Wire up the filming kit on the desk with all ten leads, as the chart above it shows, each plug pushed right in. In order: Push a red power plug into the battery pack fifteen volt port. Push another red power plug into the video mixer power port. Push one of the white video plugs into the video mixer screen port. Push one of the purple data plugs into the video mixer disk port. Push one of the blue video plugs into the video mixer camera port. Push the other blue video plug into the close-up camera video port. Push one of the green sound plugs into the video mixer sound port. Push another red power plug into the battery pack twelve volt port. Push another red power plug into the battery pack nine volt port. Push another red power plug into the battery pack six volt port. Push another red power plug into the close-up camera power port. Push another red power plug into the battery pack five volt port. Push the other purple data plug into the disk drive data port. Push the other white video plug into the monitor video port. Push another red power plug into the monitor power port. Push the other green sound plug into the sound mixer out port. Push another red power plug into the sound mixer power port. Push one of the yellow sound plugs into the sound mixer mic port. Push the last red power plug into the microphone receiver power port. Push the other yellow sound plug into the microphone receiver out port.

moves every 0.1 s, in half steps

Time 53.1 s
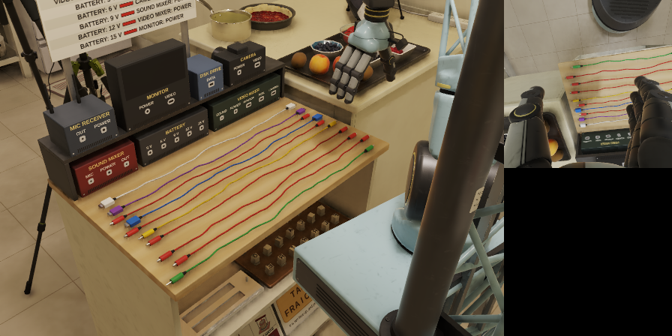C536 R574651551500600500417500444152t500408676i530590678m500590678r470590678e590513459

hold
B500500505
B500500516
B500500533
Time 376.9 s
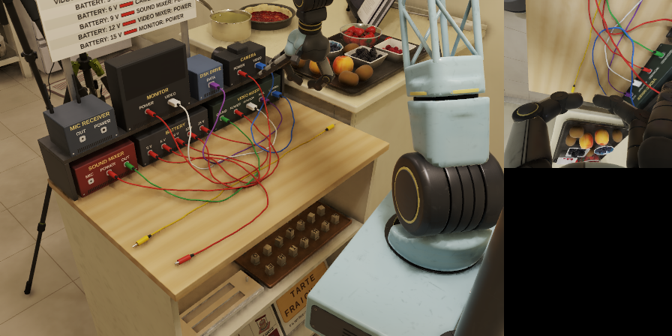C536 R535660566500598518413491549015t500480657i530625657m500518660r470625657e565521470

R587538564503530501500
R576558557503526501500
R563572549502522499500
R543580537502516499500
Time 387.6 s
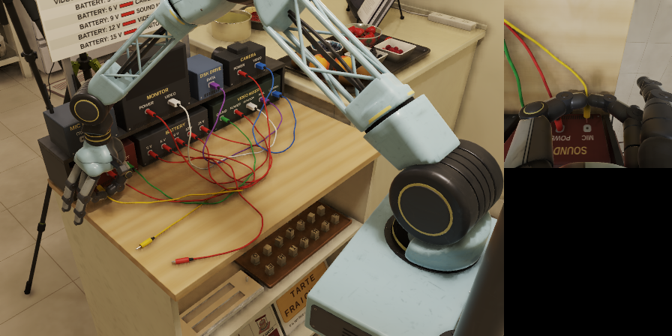C536 R403702495492600503428496431000t500487658i530594677m500508661r470594677e497560476

R486500514
R487498511
R486502509
R490506508
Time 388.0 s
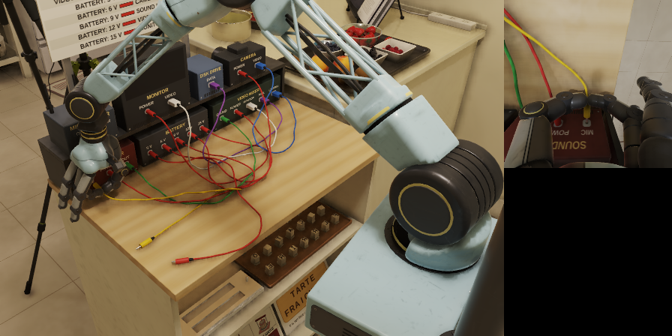C536 R400702498492600503428496431000t500487658i530594677m500508661r470594677e496563477

R493506509502500499500
R495502508
R495498504503498501500
R499496503501496504500
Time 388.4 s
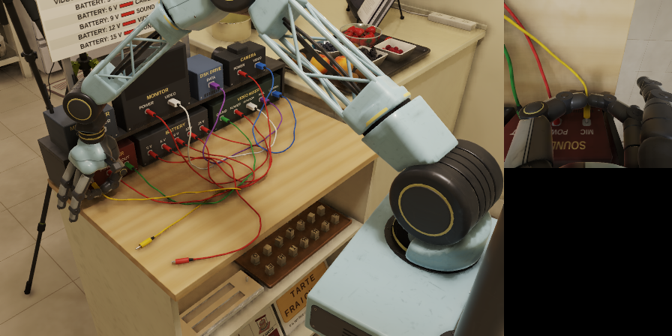C536 R399703499492600504428497431000t500487658i530594677m500508661r470594677e495564477

R497490503503496503500t500506497i500501499m500491495r500500499
R497488503503496503500t500507496m500489493
R494488502503496503500m500488492
R495488504503496503500t500508495m500486492
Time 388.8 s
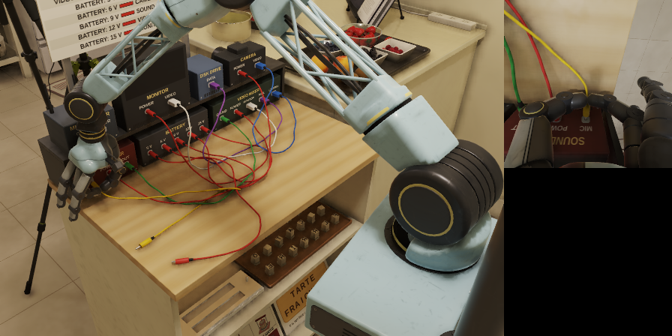C536 R399701499490599505430497429000t500487659i530595676m500508661r470594676e496562476

R495490504t500509494m500485490r500501500
Rt500510494m500484490
hold
hold
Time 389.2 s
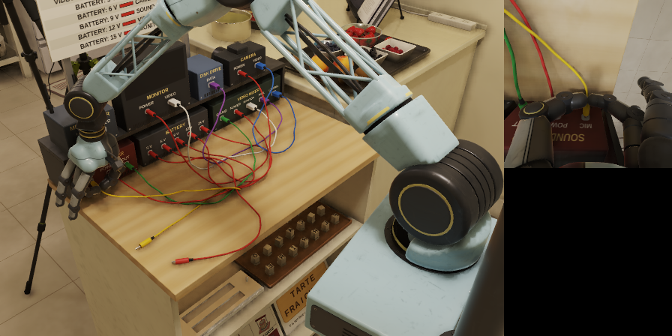C536 R398700499489599506431497428000t500487659i530595676m500508661r470595676e496562476

R492490507504496505500
R487486511505492507500
R485486516505492507500
R483490517504494505500
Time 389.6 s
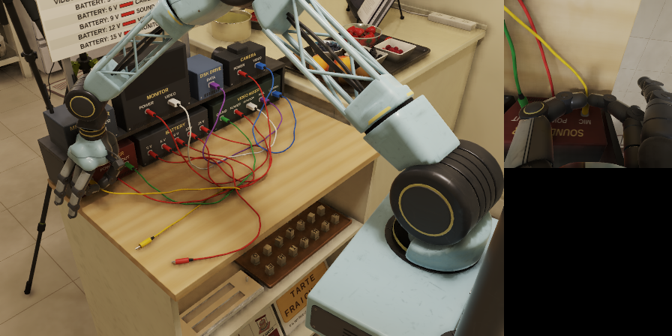C536 R398699500487599507433497426000t500487659i530595676m500508661r470595676e497561476

R486494514
hold
R488494513
hold
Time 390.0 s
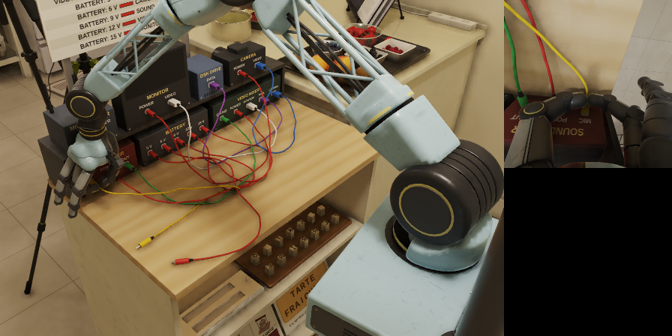C536 R397699501486599507434497425000t500487659i530595676m500508661r470595676e497561476

hold
R494494507
R499494503
Rt500507495i500508497m500490493r500508496
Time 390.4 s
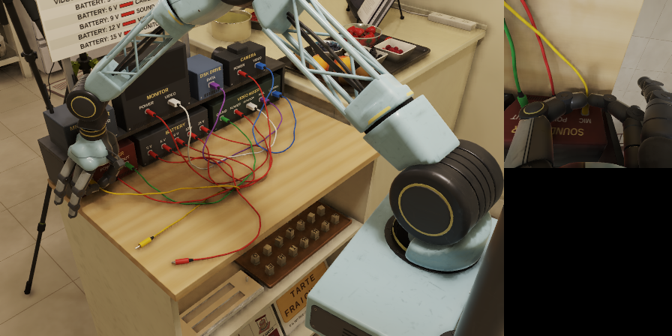C536 R397699501486599508434497425000t500487659i530595676m500508661r470595676e497561476

R499494503t500499498i500520489m500501497r500517491
R496494501t500494499i500526483m500508499r500522487
Rt500493499i500521485m500510499r500519487
Rt500493500r500513489
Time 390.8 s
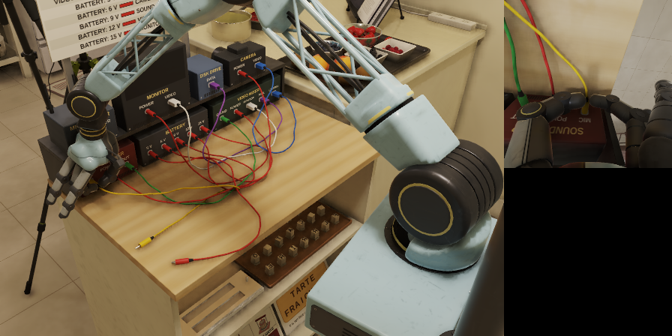C536 R397699500485599508434496425008t500483658i530620661m500514660r470617664e497560476

R499498503t500494500m500504501r500508493
Rt500497500
R501498497t500500499
R503490497t500501500m500499500
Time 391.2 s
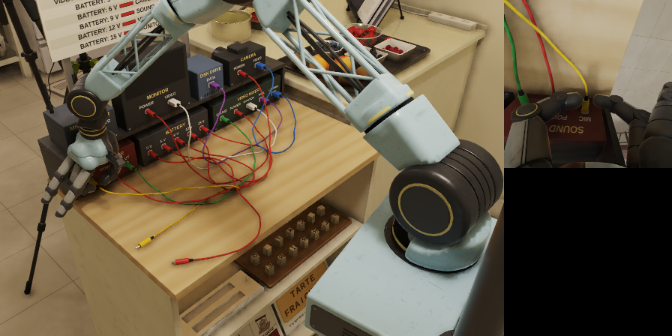C536 R397699501485599508435497424016t500479657i530625657m500518661r470625657e497560476

R505482496
R509474490
R515468484t500501500
R525452476
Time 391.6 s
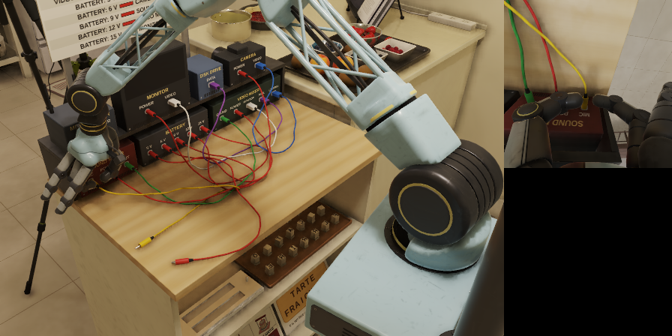C536 R399694499485599508435496424015t500480658i530625657m500518660r470625657e500556474

R531436469
R539420462500496500500
R546414458500490500500
R553410453497482499500
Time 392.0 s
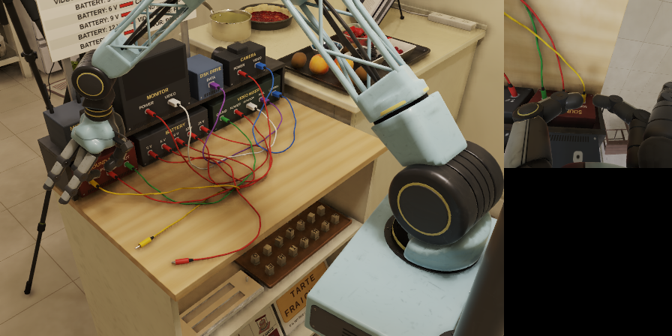C536 R406679491484598509437497422014t500480658i530625657m500517660r470625657e509542468

R555412452497478499500
R560422448496472499500
R566432442496470499500
R574452435496466499500
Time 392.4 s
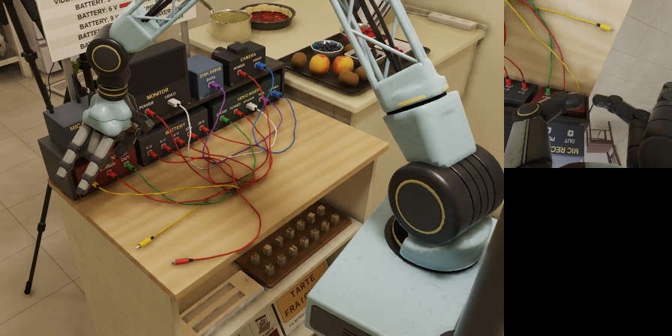C536 R419663481482598504453495412014t500480658i530625657m500517660r470625657e525529464

R580468428496464499500e576458487
R584486427495462498500e571466491
R586496426495462498500e566472489
R585506424495462498500e560476489
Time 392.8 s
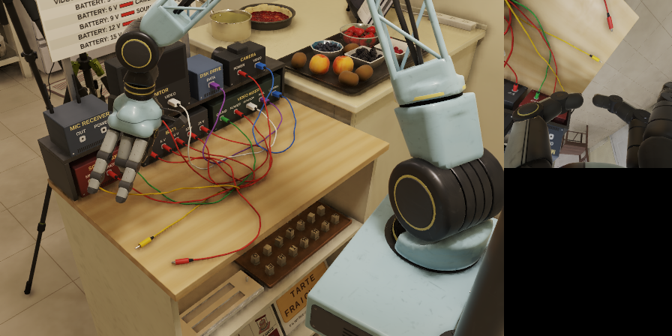C536 R434659468482598499473494404014t500480658i530625657m500517660r470625657e540520460

R586510426495464498500e555478488
R583522429496466499500e547484494
R580536433496466499500
R568560441497470497500
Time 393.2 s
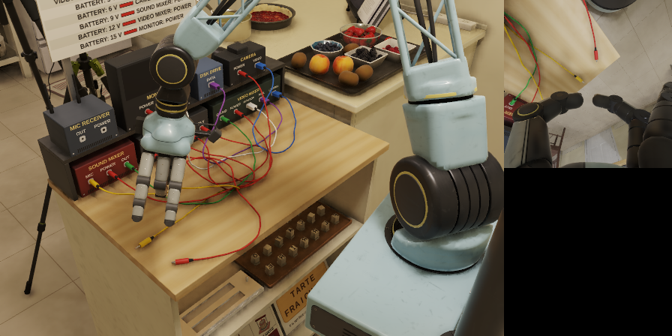C536 R453663452483598492501493400014t500480658i530625657m500517660r470625657e549517457

R556578454497474497500
R536586470497480499500
R520580484497484499500
R507564495497490499500
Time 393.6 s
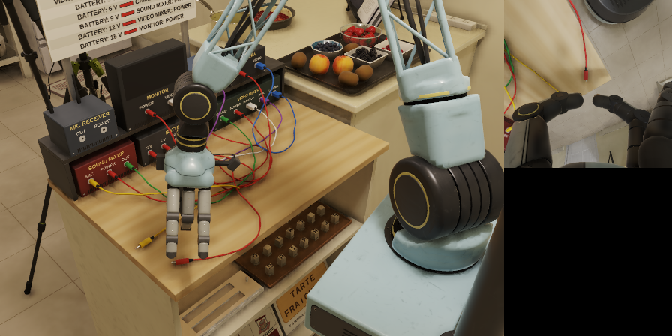C536 R461679445486598489516491402014t500480658i530625657m500517660r470625657e543521464

R500548500498494501500
R501528502500496500500
R500516500
R498508501
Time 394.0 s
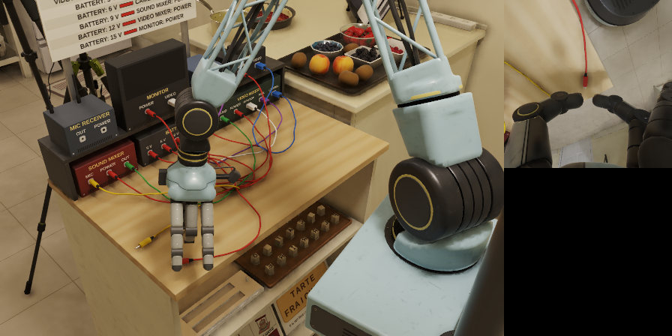C536 R461687445487598487520490402014t500480658i530625657m500517660r470625657e538525467

hold
hold
hold
R502514499
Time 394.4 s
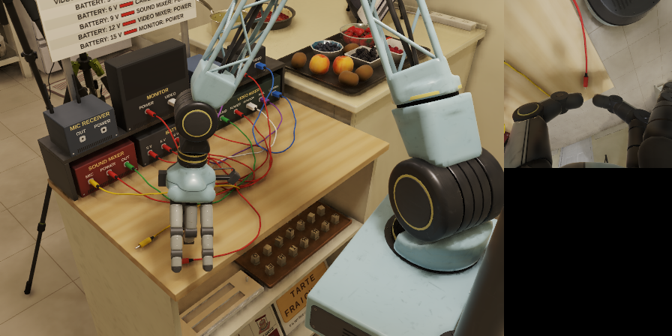C536 R461687445486598488520490402014t500480658i530625657m500517660r470625657e538526467

R504530499500502500500
R504554499
R504570499500502500500
R504570499
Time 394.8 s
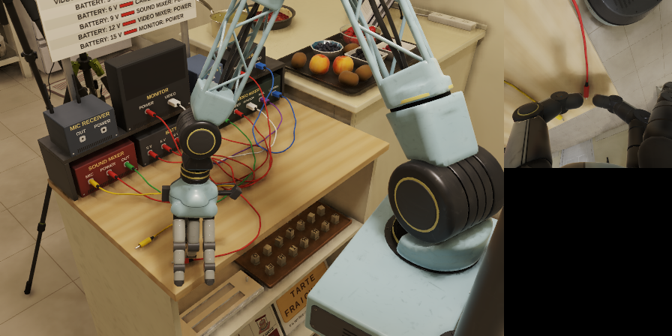C536 R462697445487598487519490402014t500480658i530625657m500517660r470625657e529530469

R504558499
R504542499
R502532499
R500522500
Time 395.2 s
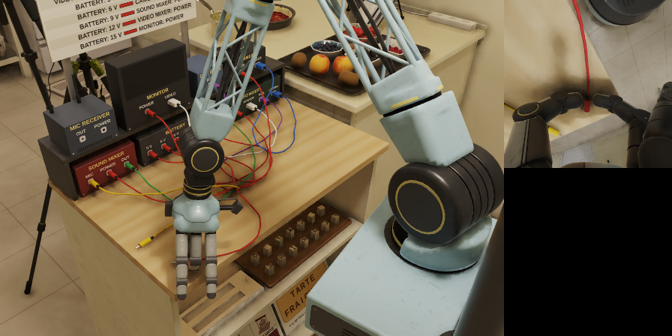C536 R462707444486598487518490402014t500480658i530625657m500517660r470625657e520535468

R500514500
R500508500
hold
Rt500499502
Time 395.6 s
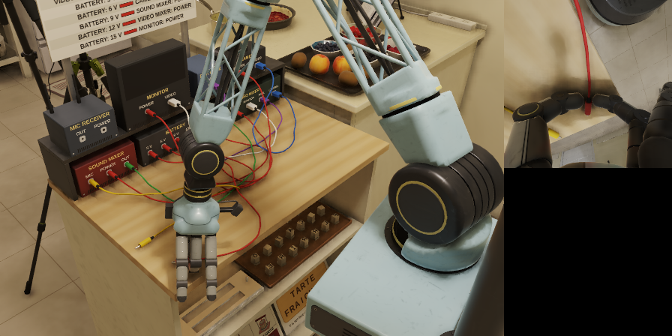C536 R462709445486598488518491402013t500481656i530625657m500517660r470625657e518535468

hold
hold
Rt500502502m500496500
Rt500504501m500495499
Rm500494500
